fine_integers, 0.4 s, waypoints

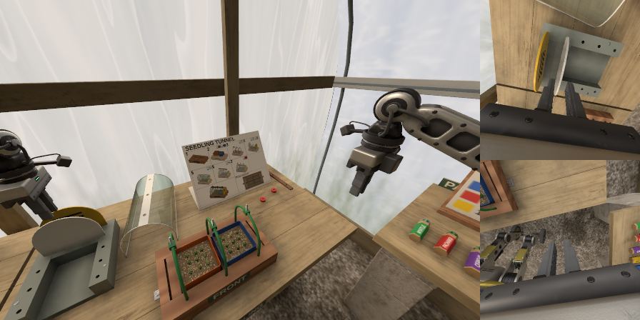R 399 -370 290, 0 0 -100, 35 -94 0, 14. L 537 463 210, 1 0 -100, -94 -35 -1, 20. Base. Head -10 29. Camera 130 -15 558, 86 -14 -49, -17 -99 0
39896,-36970,28977,-30914,-5529,-40,1366,53730,46321,21025,-25735,17929,-145,1983,0,0,0,-1669,5095

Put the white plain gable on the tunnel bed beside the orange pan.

39891,-36960,28983,-30915,-5531,-41,1366,53738,46087,16329,-25690,17873,-55,1983,2,0,0,-1669,5095
